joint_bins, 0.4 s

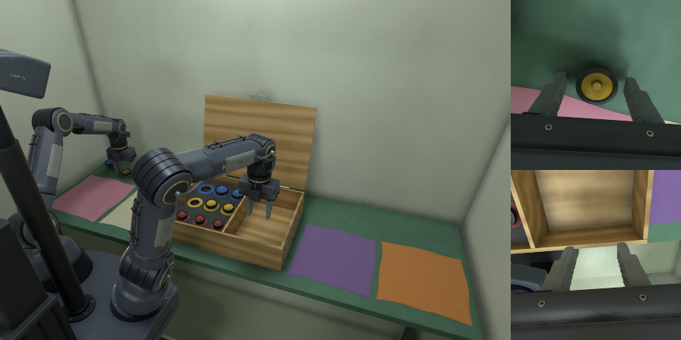R joints -2 -4 -24 98 -20 78 -20, 325 -420 193, 0 0 -100, 1 -100 0, 48. L joints -2 45 -15 70 -10 63 6, 578 301 30, 1 1 -100, 18 -98 0, 66. Torso joints 392. Base. Camera -415 -674 846, 79 28 -54, 34 -94 0

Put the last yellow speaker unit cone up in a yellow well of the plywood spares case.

128 128 128 128 128 128 128 111 128 128 128 128 128 129 128 139 128 128 128 128
